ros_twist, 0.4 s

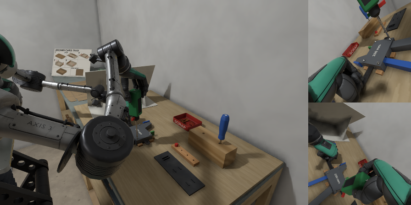R 478 -21 239, 6 -6 -100, 87 49 2, 36, tips 14 21 124, 21 71 126, 4 72 126, -13 70 121, -27 66 109. L 516 133 41, 22 -17 -96, -76 59 -28, 0, tips 21 -44 80, 17 -51 125, 7 -43 74, -10 -40 66, -23 -38 59. Base. Camera 190 -629 508, 49 77 -40, 84 -53 0

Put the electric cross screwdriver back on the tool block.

right_twist: {linear: {x: -0.001, y: 0.001, z: -0.026}, angular: {x: 0.00, y: 0.00, z: 0.00}}
right_gripper: {position: 0.021}
right_thumb: {thumb_x: 0.003, thumb_y: 0.003, thumb_z: 0.000}
right_index: {index_x: 0.000, index_y: 0.000, index_z: 0.000}
right_middle: {middle_x: 0.000, middle_y: 0.000, middle_z: 0.000}
right_ring: {ring_x: 0.000, ring_y: 0.000, ring_z: 0.000}
right_little: {little_x: 0.000, little_y: 0.000, little_z: 0.000}
left_twist: {linear: {x: 0.000, y: 0.000, z: 0.000}, angular: {x: 0.00, y: 0.00, z: 0.00}}
left_gripper: {position: 0.000}
left_thumb: {thumb_x: 0.000, thumb_y: 0.000, thumb_z: 0.000}
left_index: {index_x: 0.000, index_y: 0.000, index_z: 0.000}
left_middle: {middle_x: 0.000, middle_y: 0.000, middle_z: 0.000}
left_ring: {ring_x: 0.000, ring_y: 0.000, ring_z: 0.000}
left_little: {little_x: 0.000, little_y: 0.000, little_z: 0.000}
cmd_vel: {linear: {x: 0.000, y: 0.000}, angular: {z: 0.000}}
